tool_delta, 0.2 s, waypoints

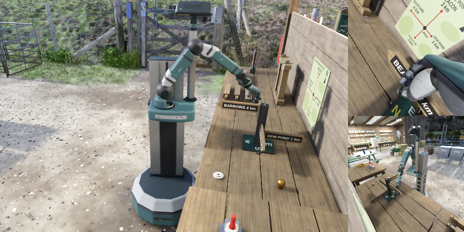R 555 701 1654, 0 100 0, 100 0 8, 10, tips 15 34 125, 21 59 125, 4 60 125. Base. Camera 931, 0 44 90, 100 -1 0

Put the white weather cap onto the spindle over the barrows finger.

R495515507500500500499t500500500i500500500m500500500
